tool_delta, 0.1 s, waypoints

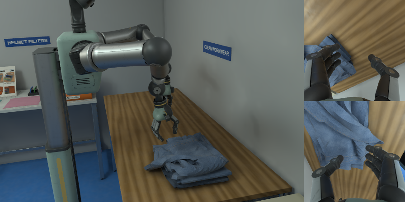R 47 565 1193, 17 98 5, -93 18 -31, 56, tips 0 -38 145, 23 36 147, 0 36 146, -23 36 147. L 55 547 1489, 0 100 0, 52 0 86, 71, tips 0 45 145, 23 -44 147, 0 -43 147, -23 -43 147. Base. Camera 1558, -1 32 95, 100 5 0

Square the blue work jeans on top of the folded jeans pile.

R498533513504499500496t500504500i500498500m500498500r500498500 L515486511500500484499t500499500i500500500m500500500r500500500 B500500500
